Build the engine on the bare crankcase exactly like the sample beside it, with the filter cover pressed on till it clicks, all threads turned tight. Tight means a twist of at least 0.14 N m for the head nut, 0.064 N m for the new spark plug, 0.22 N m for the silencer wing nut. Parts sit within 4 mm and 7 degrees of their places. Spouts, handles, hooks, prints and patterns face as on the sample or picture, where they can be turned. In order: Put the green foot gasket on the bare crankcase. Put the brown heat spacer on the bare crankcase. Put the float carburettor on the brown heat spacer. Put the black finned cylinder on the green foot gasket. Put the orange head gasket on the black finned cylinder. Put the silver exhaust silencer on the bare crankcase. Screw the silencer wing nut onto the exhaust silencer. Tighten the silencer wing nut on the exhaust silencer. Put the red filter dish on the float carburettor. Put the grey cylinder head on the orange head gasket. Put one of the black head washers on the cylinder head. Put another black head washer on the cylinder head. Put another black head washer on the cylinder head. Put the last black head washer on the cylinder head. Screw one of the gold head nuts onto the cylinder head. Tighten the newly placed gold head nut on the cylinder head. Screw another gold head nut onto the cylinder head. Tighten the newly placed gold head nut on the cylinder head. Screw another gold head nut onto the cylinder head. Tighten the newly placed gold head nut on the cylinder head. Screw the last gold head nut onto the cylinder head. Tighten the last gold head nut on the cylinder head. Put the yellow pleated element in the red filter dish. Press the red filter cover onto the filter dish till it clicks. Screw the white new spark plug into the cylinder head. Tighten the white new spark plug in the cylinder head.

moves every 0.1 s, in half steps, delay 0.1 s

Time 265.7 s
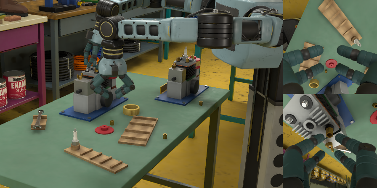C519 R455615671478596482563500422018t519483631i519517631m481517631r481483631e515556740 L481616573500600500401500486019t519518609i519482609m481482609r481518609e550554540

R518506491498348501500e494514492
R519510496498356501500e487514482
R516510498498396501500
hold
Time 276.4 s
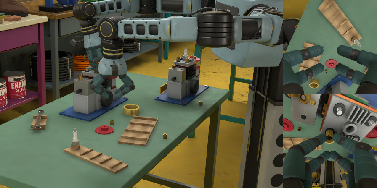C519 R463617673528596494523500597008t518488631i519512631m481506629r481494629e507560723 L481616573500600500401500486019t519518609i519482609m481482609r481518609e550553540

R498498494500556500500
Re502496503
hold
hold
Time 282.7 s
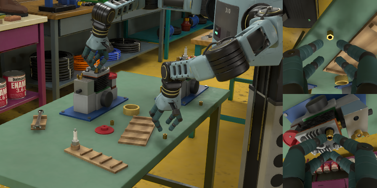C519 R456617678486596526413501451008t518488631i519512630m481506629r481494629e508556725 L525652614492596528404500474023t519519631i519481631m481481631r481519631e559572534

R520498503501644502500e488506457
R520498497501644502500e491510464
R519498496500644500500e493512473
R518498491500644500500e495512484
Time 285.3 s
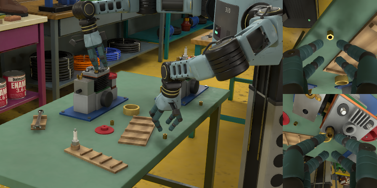C519 R463616674529596504487500599016t518484631i519517631m481510629r481490629e506560721 L525652614492596528404500474023t519519631i519481631m481481631r481519631e559571534

R492496516500354500500r500495501
R490498513500354500500m500503501r500497501e499484498
R487500510500352500500
R484498505500352500500
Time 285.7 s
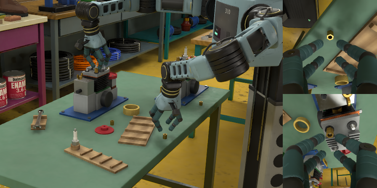C519 R461616677516596524417500556018t519483631i519517631m481516631r481484631e506558719 L525652614492596528404500474023t519519631i519481631m481481631r481519631e559572534

R484500502502352499500r500499500
R483498497502354499500m500501500e513488538
R485498493500354500500e516490545
R487498490500354500500e518492549
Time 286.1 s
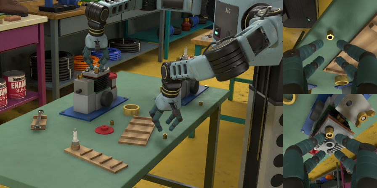C519 R457616678492596528404500473018t519483631i519517631m481517631r481483631e507556724 L525652614492596528404500474023t519519631i519481631m481481631r481519631e559571534

R490498487500352500500e522498553
R494498485500352500500e524500552
R497498482500352500500e525504551
R501500482500354500500e524506547
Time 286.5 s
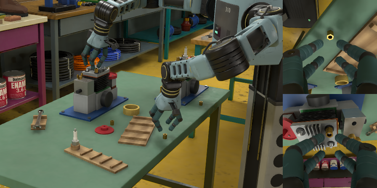C519 R454616676474596513457500410018t519483631i519517631m481518631r481483631e511554733 L525652614492596528404500474023t519519631i519481631m481481631r481519631e559571534

R505502484500354500500e524508539
R509502486500362500500e517510530
R507508490498400501500e512510516
R505512494
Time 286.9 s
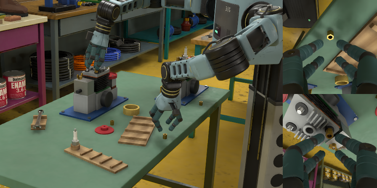C519 R455616672474596489538500408018t519483631i519517631m481518631r481483631e515556740 L525652614492596528404500474023t519519631i519481631m481481631r481519631e559571534

R503512498500480500500
hold
R503500500
hold
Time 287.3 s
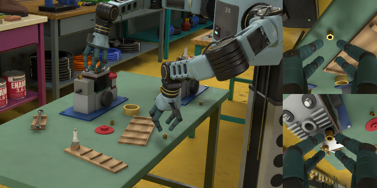C519 R455618671477596483559500419018t519483631i519517631m481518631r481483631e515556741 L524652614492596528404500474023t519519631i519481631m481481631r481519631e559571534

hold
R503500500501496502500t500505500i500496500m500496500r500504500 L501504502503506500500
R503500500500494503500 L501510502503512500500
Rt500505500m500496500r500504500 L503518500502514499500
R503498500500498500500t500505500i500496500m500496500r500504500 L503524500500512500500
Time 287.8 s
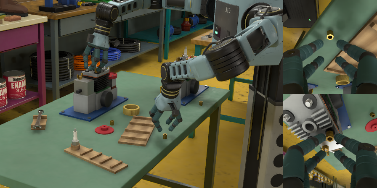C519 R455618671476596482561500421011t519487631i519514631m481515631r481485631e516557741 L524653614493596529403500477023t519519631i519481631m481481631r481519631e559572534

Rt500500499i500501500m500496500r500504500 L503528500500508500500
R502498499500502500500t500499499m500496500r500504500 L503526500
R502498499500504500500i500501500m500496500r500504500 L503518500
R502498499500506500500m500496500r500504500
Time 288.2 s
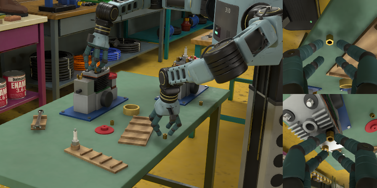C519 R455618672477596482561500421012t519487631i519515631m481511631r481489631e516557741 L525657614495596529402500482023t519519631i519481631m481481631r481519631e558574535

R503498500500508500500m500496500r500504500 L502502499
R503498500500510500500t500499500m500496500r500504500
R501498502500514500500t500506498i500490496m500491496r500508496
R501498502500522500500t500519491i500471485m500473483r500527483
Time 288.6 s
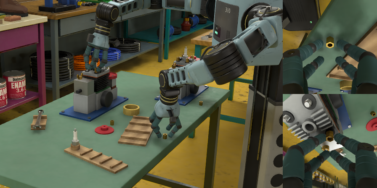C519 R455618672476596483558500418013t519486631i519515631m481507631r481493631e515557741 L525658614495596529402500482023t519519631i519481631m481481631r481519631e558574535

R500498503500538500500t500530482i500458469m500461466r500539466
R499498506500554500500t500531479i500457463m500459460r500541460
R500498507500564500500i500457464m500459461r500541461
R500498507501568502500t500530480
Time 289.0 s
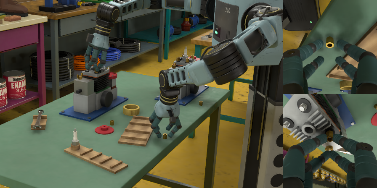C519 R455618672474596488541500409006t519489629i519511630m481505630r481496630e515557740 L525658614495596529402500482023t519519631i519481631m481481631r481519631e558574535

R500498507501570502500e489494481
R502498509500572500500
R502498509500572500500
R503498508500570500500
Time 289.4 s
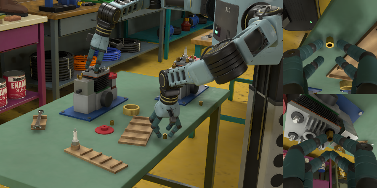C519 R454618674471596501497500400006t519489629i519511630m481505630r481496629e513556736 L525658614495596529402500482023t519519631i519481631m481481631r481519631e558574535

R503498508501566502500
R505498506500560500500e488496474
R505498506500554500500e490496480
R505498506500548500500e490496480 Le497498500
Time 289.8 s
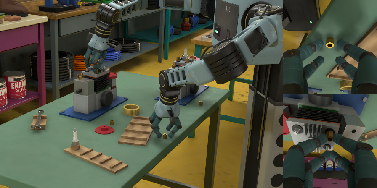C519 R455618675473596511464500407006t518489629i519511630m481505630r481496629e511556733 L525658614495596529402500482023t519519631i519481631m481481631r481519631e558574535

R505498504500542500500
R505498504501538502500
R505498504501534502500
R505496504500530500500
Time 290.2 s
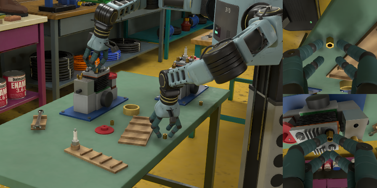C519 R455618676476596517442500419006t518489629i519511630m481505630r481496629e510555731 L525658614495596529402500482023t519519631i519481631m481481631r481519631e558574535

R504498502500522500500
hold
hold
hold
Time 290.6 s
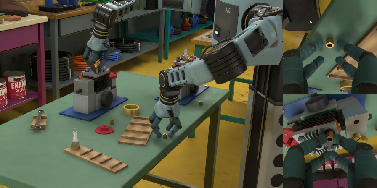C519 R456618677479596520431500427006t518489629i519511630m481505630r481496629e509556729 L525658614495596529402500482023t519519631i519481631m481481631r481519631e558574535

hold
Rt501516492i500474485m500476484r500524484 Lt500496500i500505500m500505500r500495500
Rt500501500i500501500m500499500r500499500
Rt500498500i500502500m500502500r500498500 Lt500496500i500505500
Rt500496500i500504500m500504500r500496500 Lt500496500i500505500m500505500r500495500
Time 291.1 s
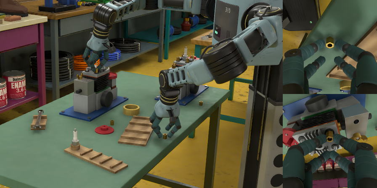C519 R456618677479596520431500428009t518488630i519513630m481506630r481494630e509556729 L525658614495596529402500482016t519516631i519484631m481484631r481516631e558574535

Lt500496500i500504500m500504500r500496500
Lt500499500i500502499m500502499r500498499
Ri500499500 Lt500497499i500507497m500506498r500494498
Rt500497501i500499500 Lt500494497i500512495m500510496r500490496
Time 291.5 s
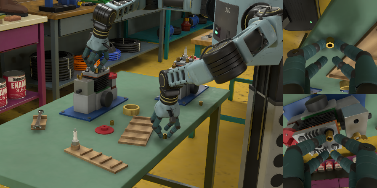C519 R455618677479596521431500428013t518486629i519516630m481509630r481491630e509556729 L525658614495596529402500482011t519514631i519487631m481488631r481512631e558574535

Rt500496501 Lt500492497i500513495m500511496r500489496
Lt500492497m500509496r500491496
R503492500 Lt500492497i500512495
R504480502t500495501
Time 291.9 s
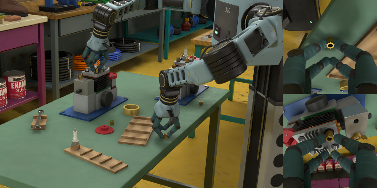C519 R455618677479596521431500428013t518486629i519515630m481509630r481491630e509556729 L525658614495596529402500482008t519513630i519488631m481494629r481506629e558574535

R504470502
R503464500t500499500m500504500r500496500
R502468499t500502501i500502501m500507501r500493501
Rt501502501m500507501r500493501
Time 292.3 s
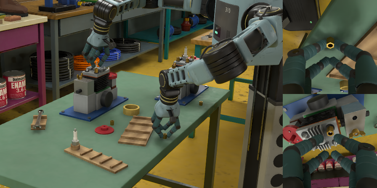C519 R456613677479596521431500428017t518482630i519515630m481511630r481489630e509554730 L525658614495596529402500482008t519513630i519488630m481494629r481506628e558574535

Rt501501501i500502501 L503492500
Rr500497501 L503482500
Ri500501500m500502500 L503458500
Ri500501500 L502430499
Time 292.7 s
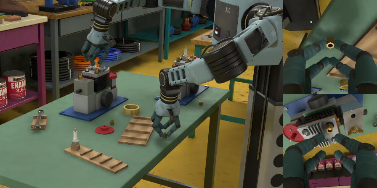C519 R456612677479596521431500428017t519483631i519516631m481516631r481484631e509554729 L525656614495596529402500482008t519513630i519488630m481494629r481506628e558573535

L502402499
L501380502
L503372500e509442486
L503372500e507438490
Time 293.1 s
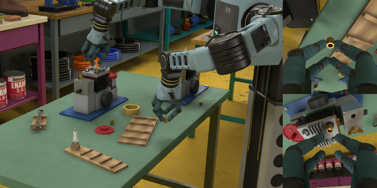C519 R456612677479596521431500428018t519483631i519517631m481517631r481483631e509554729 L525637614494595529402500481008t519513630i519488630m481494629r481506628e560565532

Rt500499500 L503392500
L503418500
L503448500
hold
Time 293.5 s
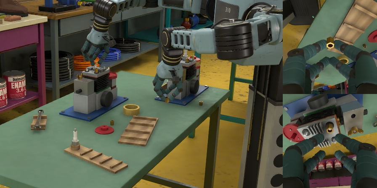C519 R456612677479596521431500428018t519482631i519517631m481517631r481483631e509553729 L525623614494596529402500482008t519513630i519488630m481494629r481506628e561558530

hold
hold
hold
R501492502
R501486502
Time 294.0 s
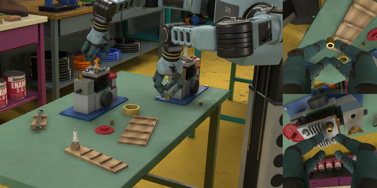C519 R456612677479596521431500428019t519482631i519517631m481517631r481483631e509553729 L525621614495596529402500482008t519513630i519488630m481494629r481506628e562557530

R503482500
R503482500
hold
R503492500
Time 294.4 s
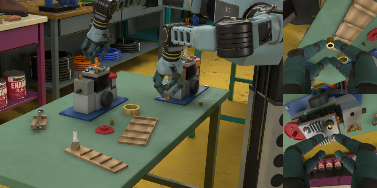C519 R456609677479596521431500428019t519482631i519517631m481517631r481483631e509553729 L525621614495596529402500482008t519513630i519488630m481494629r481506628e562557530

hold
hold
hold
B500500498
B500500491
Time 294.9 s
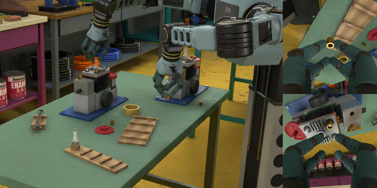C519 R456609677479596521431500428019t519482631i519517631m481517631r481483631e509552730 L525621614495596529402500482008t519513630i519488630m481494629r481506628e562557530

B499500482
B499500472
B499500463
B498500454
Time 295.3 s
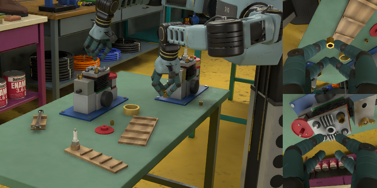C519 R459609688481595522425500434019t519482631i519517631m481517631r481483631e516552737 L523621620497596530401500490008t519513630i519488630m481494629r481506628e553557534

B498500446
B498501439
B498501433
B497500428
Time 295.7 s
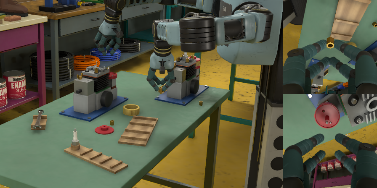C519 R467609710484596525416500446019t519482631i519517631m481517631r481483631e529552747 L520621633502596529400500505008t519513630i519488630m481494629r481506628e539557541

B497500424
B497500420
B497501418
B497501418
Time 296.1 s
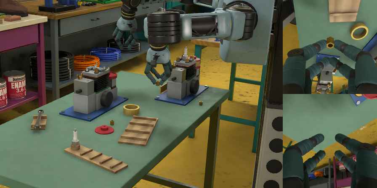C519 R486609739490596528406500466019t519482631i519517631m481517631r481483631e554552761 L520621652508596528404500527008t519513630i519488630m481494629r481506628e518557558

B498501418
B498500419
B497500422
B497500426
